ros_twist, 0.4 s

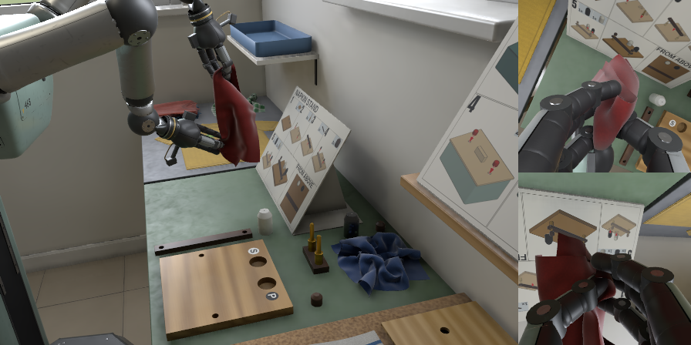R 528 149 176, 74 44 -51, -51 86 0, 0, tips 0 -6 145, 23 -3 144, 0 11 149, -23 -3 144. L 566 163 366, 29 11 -95, 50 -86 6, 0, tips 0 5 145, 23 5 144, 0 -11 149, -23 4 144. Base. Camera 561 -1077 662, 6 90 -43, 99 -9 -6

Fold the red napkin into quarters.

right_twist: {linear: {x: 0.003, y: -0.001, z: -0.001}, angular: {x: 0.00, y: -0.02, z: -0.01}}
right_gripper: {position: 0.000}
right_thumb: {thumb_x: 0.000, thumb_y: 0.000, thumb_z: 0.000}
right_index: {index_x: 0.000, index_y: 0.000, index_z: 0.000}
right_middle: {middle_x: 0.000, middle_y: 0.000, middle_z: 0.000}
right_ring: {ring_x: 0.000, ring_y: 0.000, ring_z: 0.000}
left_twist: {linear: {x: -0.001, y: -0.001, z: 0.000}, angular: {x: 0.00, y: -0.02, z: 0.00}}
left_gripper: {position: 0.000}
left_thumb: {thumb_x: 0.000, thumb_y: 0.000, thumb_z: 0.000}
left_index: {index_x: 0.000, index_y: 0.000, index_z: 0.000}
left_middle: {middle_x: 0.000, middle_y: 0.000, middle_z: 0.000}
left_ring: {ring_x: 0.000, ring_y: 0.000, ring_z: 0.000}
cmd_vel: {linear: {x: 0.000, y: 0.000}, angular: {z: 0.000}}
